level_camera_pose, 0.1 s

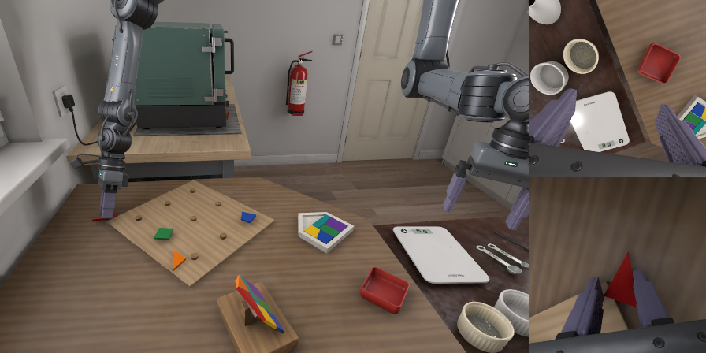R -435 530 721, -11 90 -43, -55 31 78, 37. L 409 316 463, -7 100 -3, -92 -5 40, 94. Base. Camera 555, 2 48 88, 100 -4 0
R391633430489590457445531578037 L602579366493600497408495540094 B500500500

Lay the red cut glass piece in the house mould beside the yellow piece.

R391631430489590457445531578033
